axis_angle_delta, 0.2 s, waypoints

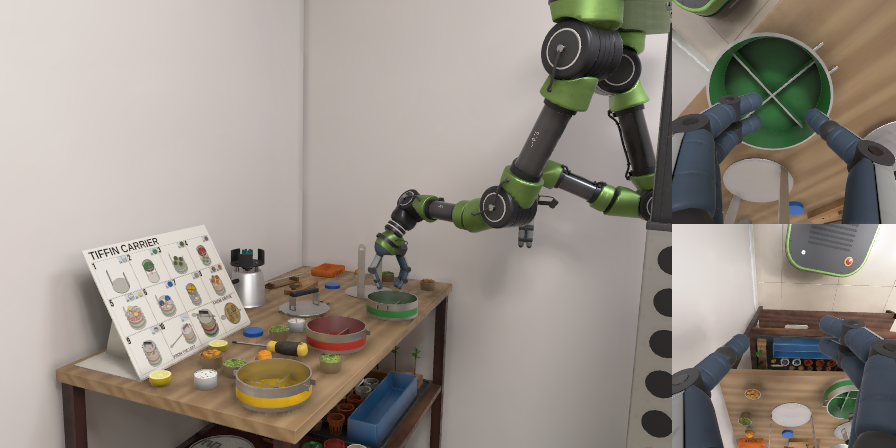R 282 -222 1035, 0 0 -100, -26 97 0, 65, tips 0 -42 145, 12 40 146, -12 40 146. L 586 63 915, 0 0 -100, 63 78 0, 40, tips 0 29 145, 12 -28 147, -12 -28 147. Base. Camera -164 1537 1342, 53 -83 -15, -84 -54 2

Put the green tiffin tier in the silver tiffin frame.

right position: 0.0 0.0 0.0; rotation: 0.22 -0.34 -0.92 0.7; gripper: 6.6; thumb: 0.0 -0.1 0.0; index: 0.0 0.0 0.0; middle: 0.0 0.0 0.0
left position: -0.8 -2.1 -0.1; rotation: -0.04 -0.63 -0.77 0.6; gripper: 3.9; thumb: 0.0 0.0 0.0; index: 0.0 0.0 -0.1; middle: 0.0 0.0 -0.1
